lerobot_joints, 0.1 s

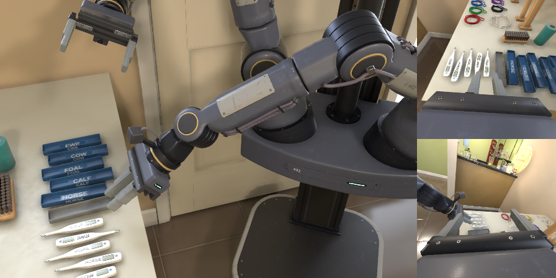R joints 74 -4 -10 109 72 89 30, 297 -495 286, 94 25 -22, 32 -86 40, 110. L joints -53 74 6 65 103 -14 66, 458 -404 68, 47 -64 -61, -80 -59 1, 26. Torso joints 441. Camera 939 -31 721, -71 -25 -65, -33 94 -1
{"right_j1.pos": 73.6, "right_j2.pos": -4.0, "right_j3.pos": -10.5, "right_j4.pos": 109.2, "right_j5.pos": 71.9, "right_j6.pos": 88.6, "right_j7.pos": 29.9, "right_grip.pos": 100, "left_j1.pos": -53.3, "left_j2.pos": 74.3, "left_j3.pos": 5.5, "left_j4.pos": 65.5, "left_j5.pos": 103.2, "left_j6.pos": -13.7, "left_j7.pos": 66.2, "left_grip.pos": 23, "t1.pos": 441.2}

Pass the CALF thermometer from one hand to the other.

{"right_j1.pos": 73.6, "right_j2.pos": -4.0, "right_j3.pos": -10.5, "right_j4.pos": 109.2, "right_j5.pos": 71.9, "right_j6.pos": 88.6, "right_j7.pos": 29.9, "right_grip.pos": 100, "left_j1.pos": -52.1, "left_j2.pos": 80.0, "left_j3.pos": 7.8, "left_j4.pos": 58.5, "left_j5.pos": 104.0, "left_j6.pos": -15.1, "left_j7.pos": 62.3, "left_grip.pos": 23, "t1.pos": 441.2}
